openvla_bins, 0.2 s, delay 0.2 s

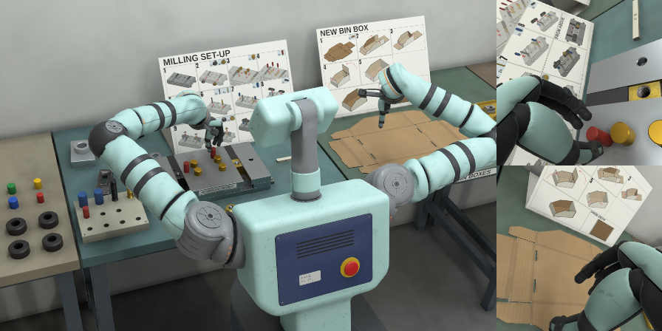R 376 -132 1760, -4 80 60, 26 -57 78, 29, tips 13 11 104, 13 68 105, 5 36 62. L -101 -58 1806, -3 80 60, -48 52 -71, 23, tips 13 -21 104, 20 -57 105, 6 -57 105. Base. Camera 1135, 4 -80 -60

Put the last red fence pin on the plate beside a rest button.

128 128 128 128 128 128 92 128 128 128 128 128 128 128 128 128 107 139 103 130 100 107 85 128 129 128 128 127 128 128 127 128 128 128 128
